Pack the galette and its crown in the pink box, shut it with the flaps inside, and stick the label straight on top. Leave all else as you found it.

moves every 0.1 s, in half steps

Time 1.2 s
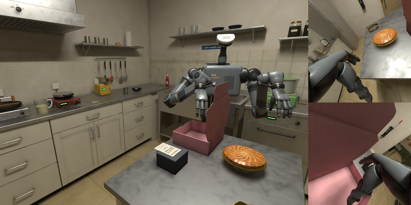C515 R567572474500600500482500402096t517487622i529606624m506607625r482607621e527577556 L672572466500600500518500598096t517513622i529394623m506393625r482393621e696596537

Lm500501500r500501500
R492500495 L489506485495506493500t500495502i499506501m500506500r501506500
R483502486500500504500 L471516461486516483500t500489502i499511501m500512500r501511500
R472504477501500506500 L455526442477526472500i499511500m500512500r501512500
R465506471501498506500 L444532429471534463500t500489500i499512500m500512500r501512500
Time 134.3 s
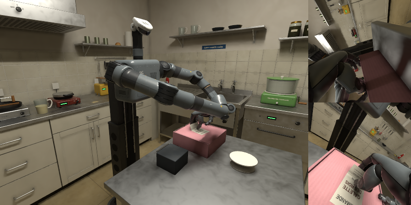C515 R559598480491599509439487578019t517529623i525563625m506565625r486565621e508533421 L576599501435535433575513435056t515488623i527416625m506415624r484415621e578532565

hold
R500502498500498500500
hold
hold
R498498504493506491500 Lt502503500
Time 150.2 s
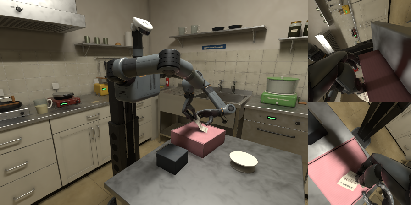C515 R557585482559574469436567538000t516540623i524551625m506555624r487548621e511499421 L576600501435535433575513435058t514489623i527414625m506415624r484415621e578532565

R515470493
R517470494
R513472495
R508476497
R506484499
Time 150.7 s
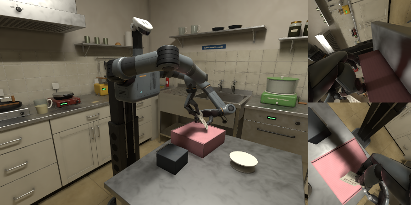C515 R560577480559574469436567538000t516540623i524551625m506555624r487548621e509495420 L576600501435535433575513435058t514489623i527414625m506415624r484415621e578532565

R504490498
hold
R502498498
hold
hold
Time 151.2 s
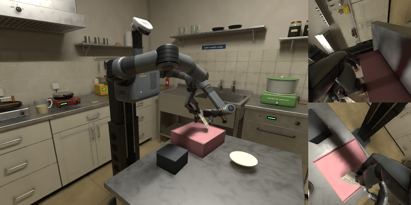C515 R561576480559574469436567538000t516540623i524551625m506555624r487548621e509495420 L576600501435535433575513435058t514489623i527414625m506415624r484415621e578532565

hold
R496504502498506496500 L502496500
R492506503495514489500 L502484498
R487508505493518485500e504476520 L509472487502496496500
R483512506494522483500 L515468473505492490500t500502500
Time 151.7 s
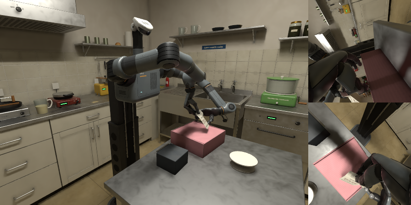C515 R559577480561569461445572541000t516540623i524551625m506555624r487548621e510492422 L578596500436537432576513436059t517490623i527415625m506415624r484415621e578530566

R481516506492524481500 L522470458509488485500t500501500
R484518504492524479500 L529472443512486481500
R486522503492524481500 L532478437512484479500
R490526503492524481500 L534486435512482479500
R491526505492522483500 L531492443510484479500
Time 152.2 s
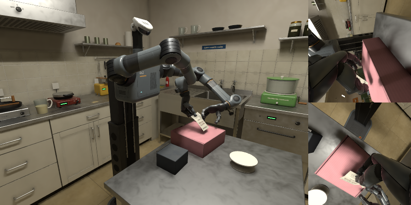C515 R555582481561553442469584545000t516540623i524551625m506555624r487548621e513488432 L586590485454554429585505448060t517491623i527415625m506415624r484415621e580524562

R491524505493518485500t503511496 L525494452508488483500
R494516501497512490500 L515498467505492488500
R496508500499506494500 L508500483503494492500
R498504500 L503500492
R500502500500502500500
